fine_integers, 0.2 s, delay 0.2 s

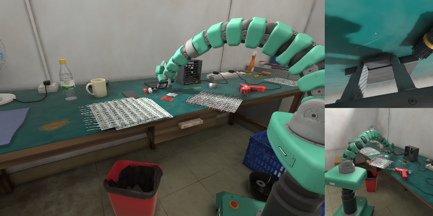R 738 -401 767, 48 -49 -73, 71 70 0, 39. Camera 408 609 1067, 28 -87 -40, -95 -31 2
73782,-40119,76738,9367,22389,-3699,3910

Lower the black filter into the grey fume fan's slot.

73778,-40076,78354,9409,22390,-3599,2910
